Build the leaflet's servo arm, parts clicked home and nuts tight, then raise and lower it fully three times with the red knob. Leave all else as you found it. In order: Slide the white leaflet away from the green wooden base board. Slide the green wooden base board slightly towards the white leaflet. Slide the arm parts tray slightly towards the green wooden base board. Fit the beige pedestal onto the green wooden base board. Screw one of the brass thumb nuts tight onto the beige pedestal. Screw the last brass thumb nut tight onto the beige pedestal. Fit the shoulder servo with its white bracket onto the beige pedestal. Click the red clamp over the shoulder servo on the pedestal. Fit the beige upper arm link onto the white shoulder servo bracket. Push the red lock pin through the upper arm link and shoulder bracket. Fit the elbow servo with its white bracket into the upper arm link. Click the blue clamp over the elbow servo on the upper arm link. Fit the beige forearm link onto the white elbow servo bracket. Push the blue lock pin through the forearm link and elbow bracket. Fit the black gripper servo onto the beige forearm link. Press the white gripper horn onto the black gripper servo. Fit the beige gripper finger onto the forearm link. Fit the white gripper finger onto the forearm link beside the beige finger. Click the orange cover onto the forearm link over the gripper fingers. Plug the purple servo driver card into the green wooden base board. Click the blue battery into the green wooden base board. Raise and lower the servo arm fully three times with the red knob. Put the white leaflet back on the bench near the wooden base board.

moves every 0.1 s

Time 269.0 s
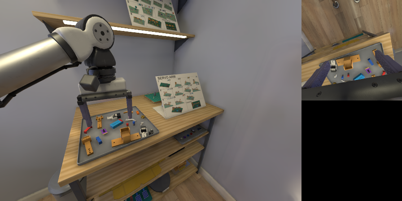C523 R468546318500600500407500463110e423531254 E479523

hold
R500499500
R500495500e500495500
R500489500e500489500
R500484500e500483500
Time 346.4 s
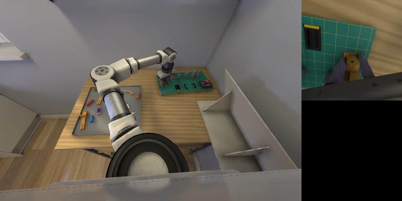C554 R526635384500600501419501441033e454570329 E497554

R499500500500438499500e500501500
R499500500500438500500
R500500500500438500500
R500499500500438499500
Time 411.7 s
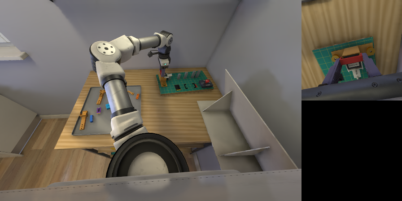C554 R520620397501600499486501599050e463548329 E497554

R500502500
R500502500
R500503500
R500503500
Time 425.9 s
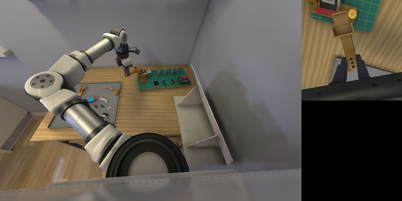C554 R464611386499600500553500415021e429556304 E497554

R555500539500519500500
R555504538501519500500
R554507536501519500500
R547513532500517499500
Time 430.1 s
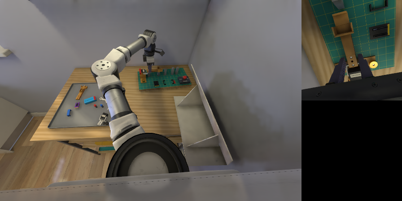C554 R498622410499600500514500401030e457564330 E497554

R485478488
R471478477
R460481467499501500500e458492469
R452488460
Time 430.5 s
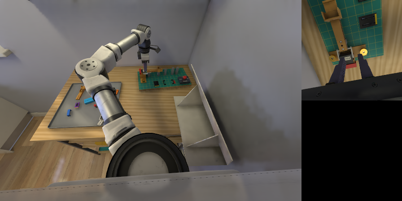C554 R488614401499600500513500401030e446559322 E497554

R448496458499502500500
R447502458
R448507458
R448509458500501499500
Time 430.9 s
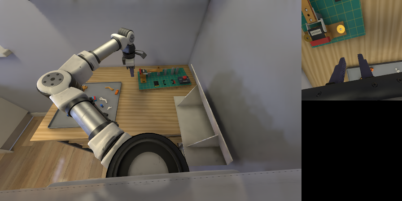C554 R467613384499600500512500401030e428559304 E497554

R448510457500502499500
R447510457
R448511457499501500500
R448511458499502500500
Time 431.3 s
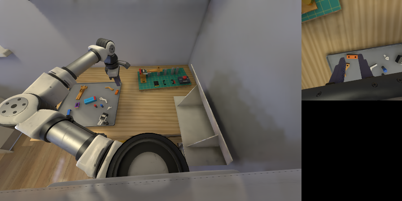C554 R446617367500600501510501400030e416561282 E497554

R448510458
R448511458499501500500
R449514458499501500500
R454516462
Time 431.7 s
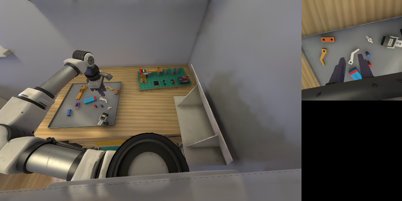C554 R425622350500600500508500400030e410564261 E497554

R460518467500501500500
R470518475
R480518484
R489513492
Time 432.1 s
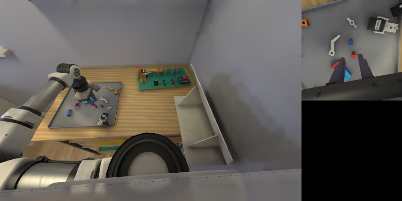C554 R413629339501600501507501400030e409568249 E497554

hold
hold
hold
hold
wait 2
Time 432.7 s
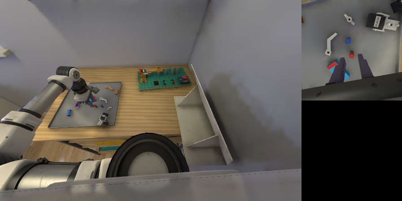C554 R411631338500600501507500400030e409569249 E497554

R501500501
hold
hold
hold
R500505500500501500494
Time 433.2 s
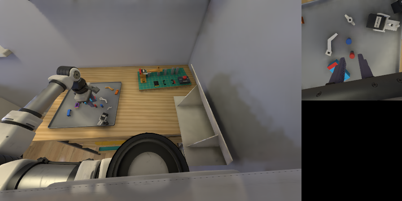C554 R412631339500600501507500400030e409569249 E497554

R500510500
R500513500
R500511500
R500507500
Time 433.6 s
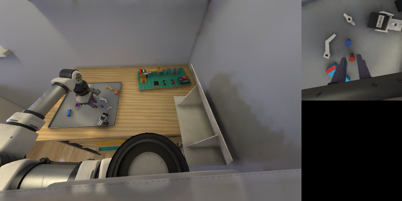C554 R412635339500600500506500400024e409571249 E497554

R500503500
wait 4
R500500500500500500475
hold
hold
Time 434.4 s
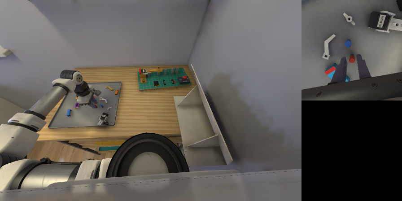C554 R412636339500600501506501400024e409571249 E497554

hold
hold
hold
R500496500e500501501
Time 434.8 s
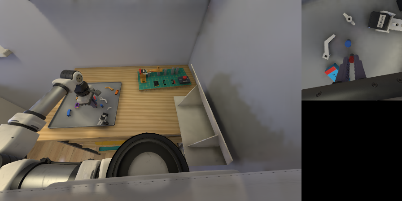C554 R412636339500600500506500400012e409571249 E497554

R500490500e500499499
R505482504
R513475510
R525472521
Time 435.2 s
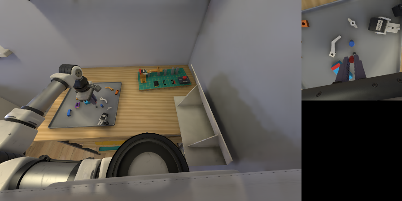C554 R415628341500600501506501400012e409569251 E497554

R538473532500499500500
R547478540
R551482542500498500500
R552485543
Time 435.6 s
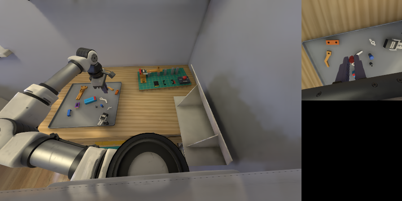C554 R434619357500600500508500400012e411564267 E497554

R552487543500499500500
R552488543500499500500
R552489542
R552488542501499499500
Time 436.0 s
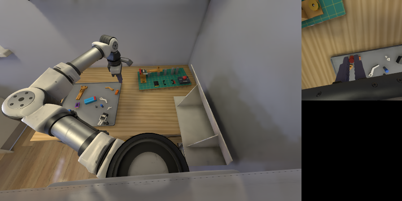C554 R455614374500600499509499400012e419560289 E497554

R552488543501498499500
R551488543
R552489543500499500500
R551492542500499500500
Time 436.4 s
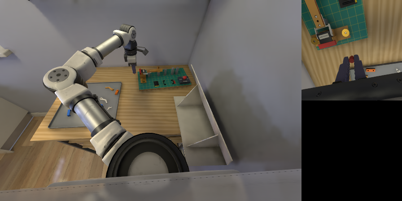C554 R476610392501600499511499401012e433558310 E497554

R551497542501498500500
R547504539
R541512534501499500500
R530517525
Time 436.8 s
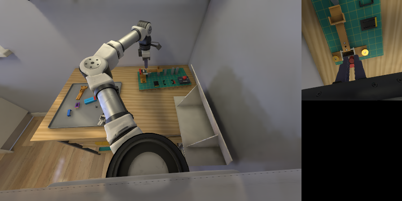C554 R494612407501600499513499401012e452559326 E497554

R517519515
R507515507
hold
hold
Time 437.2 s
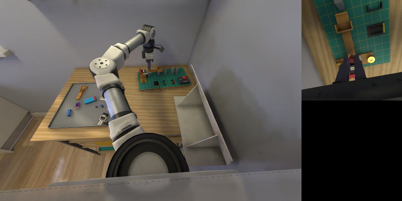C554 R497617410501600500513500401012e457562329 E497554

R499500500
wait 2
R500501500500499501500
R500502500
R500503500
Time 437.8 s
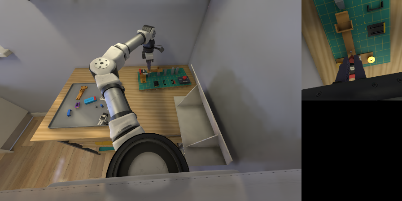C554 R497618410500600500514500401012e457562329 E497554

R500504500
R500504500
R500504500
R500506500
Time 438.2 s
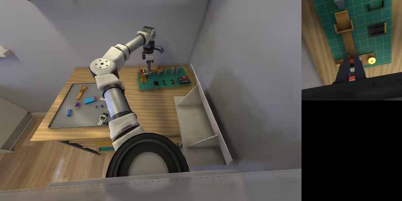C554 R497619410500600500514500401012e457563330 E497554

R500507500
R500509500
R500510500499500500500
R500508500
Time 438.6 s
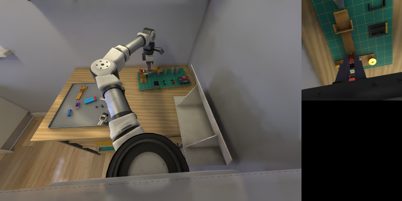C554 R497621410500600500514500401012e457564330 E497554

hold
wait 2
R500508500
R500511500
R500512500
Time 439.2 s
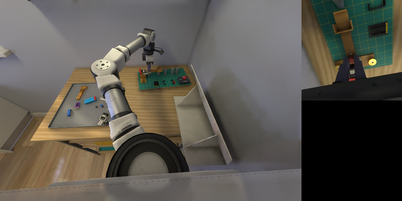C554 R497622410500600500514500401012e457564330 E497554

R500510500
R500510500
R500511500
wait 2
R500506500
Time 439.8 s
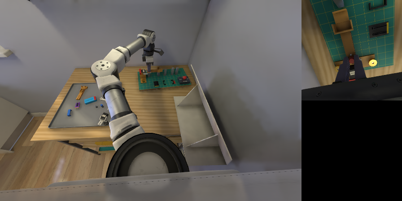C554 R497622410500600500514500401012e457565330 E497554

R500502500
R500501500
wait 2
R500501500500500500536
hold
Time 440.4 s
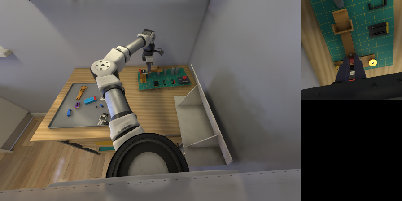C554 R497622410500600499514499401012e457564330 E497554

hold
hold
hold
hold
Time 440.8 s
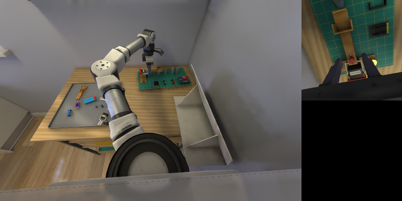C554 R497622410500600499514499401048e457564330 E497554

hold
hold
R500496500
R500489500
R496482495500498500500
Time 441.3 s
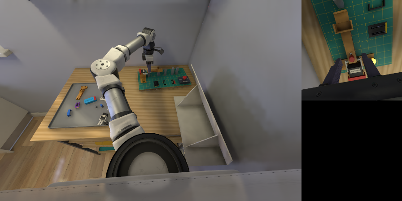C554 R497620409500600499514499401048e457563330 E497554

R489478485500495500500
R478480472500490500500
R468485459500485500500
R461494450500482500500
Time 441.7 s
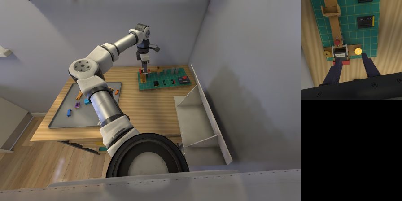C554 R487612397499600500530500405048e446558321 E497554

R459501446500481500500
R459506445499481499500e453503449
R459509446499481499500e458504447
R459510446499481499500
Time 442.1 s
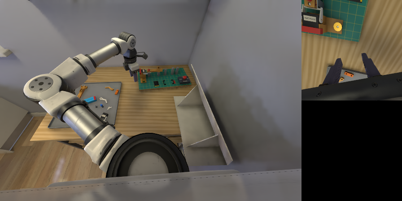C554 R471614375500600500554500416048e426558301 E497554

R459510446499481500500
R459510445499481500500
R459510446499481500500
R459510446499481500500
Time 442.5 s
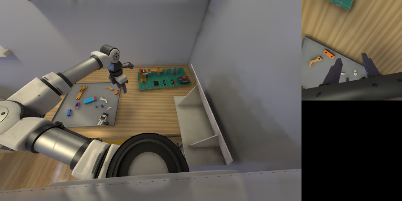C554 R454618353500600500574500433048e415558276 E497554

R459510446499481500500
R459512446500481500500
R460514447500481500500
R463516451499483500500
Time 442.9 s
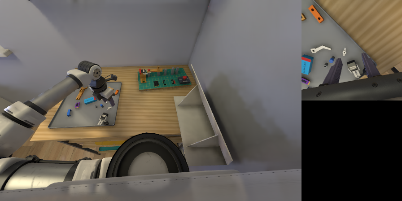C554 R438623331500600500589500455048e410559249 E497554

R468518458499485500500
R476519468499489500500
R484518479500493500500
R492513489500496500500
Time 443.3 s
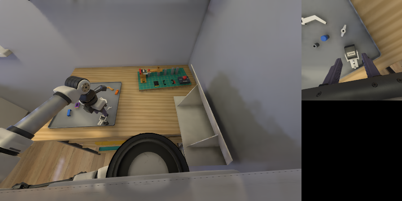C554 R430630320500600500595500468048e412562233 E497554

R497506496
hold
hold
R500505500e499507500
R500511500
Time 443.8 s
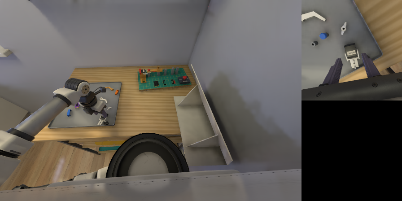C554 R429632319500600500595500469048e412564232 E497554

R501516501
R500517501
R500516500
R500513500
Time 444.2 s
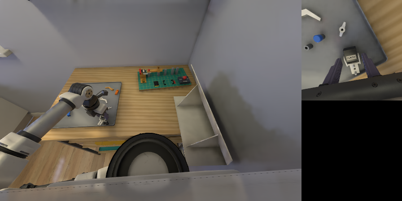C554 R429638319500600500595500469048e411567232 E497554

R500508500
R500503500500501500500
hold
hold
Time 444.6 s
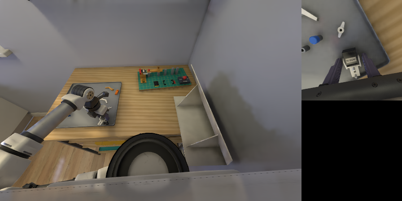C554 R429640319500600500595500468048e411568232 E497554

R500500500500500500460
R500500500500500500460
R500500500500500500460
hold
R500500500500500500463
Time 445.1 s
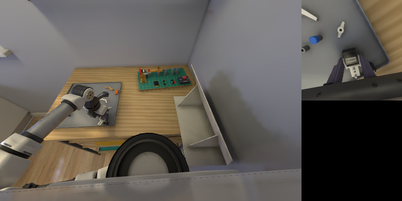C554 R429640319500600500595500468036e411568232 E497554

hold
R500499500
R500493500
R500486501500499500500
R504477505500497500500
